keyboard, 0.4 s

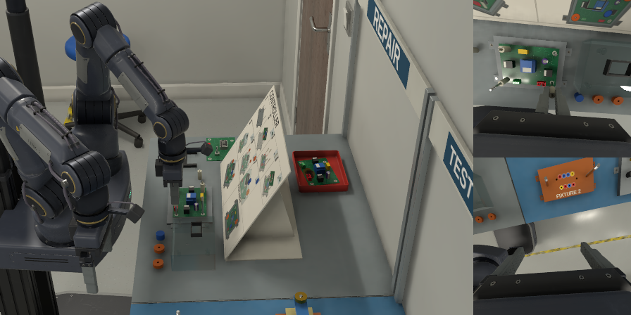R -270 937 1019, 0 100 0, -7 0 -100, 110. L -158 1081 1437, 0 100 0, 4 0 -100, 11. Base. Camera 2002, 0 55 83, 100 0 0

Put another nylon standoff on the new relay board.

L> f28 w1 x11
